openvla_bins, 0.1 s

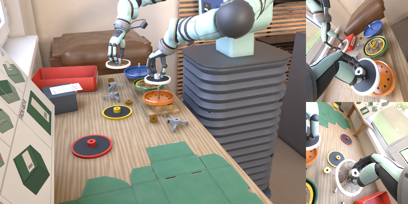R -137 -166 1214, 2 90 43, -54 37 -75, 18, tips 12 24 104, 21 55 105, 5 55 105. L 17 -100 1140, 1 91 42, 79 25 -56, 18, tips 13 -23 104, 20 -53 106, 4 -53 105. Base. Camera 529, -2 -91 -42

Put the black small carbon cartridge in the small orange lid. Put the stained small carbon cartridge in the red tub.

111 125 137 128 140 133 11 128 128 128 128 128 128 128 128 128 129 131 132 129 128 128 8 128 128 128 128 128 128 128 128 128 128 128 128
